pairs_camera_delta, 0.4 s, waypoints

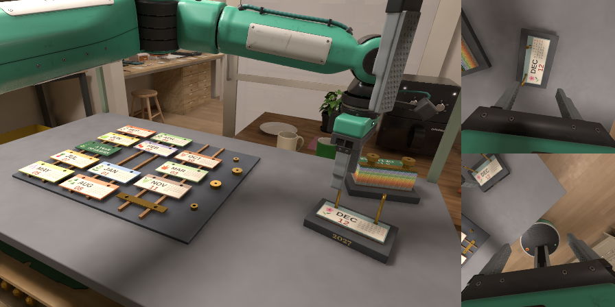R 157 -23 185, -4 90 43, 51 39 -76, 110. L 216 38 532, -4 90 43, -61 32 -72, 72. Base. Camera 387, 4 -90 -43

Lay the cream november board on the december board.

R: position x=-1 y=-1 z=+1 rotation rx=-0.1 ry=+0.1 rz=-0.1 | L: position x=-158 y=-31 z=+40 rotation rx=+0.2 ry=-5.8 rz=-2.7 | base forward=+0 left=+0 turn_left=+0.0
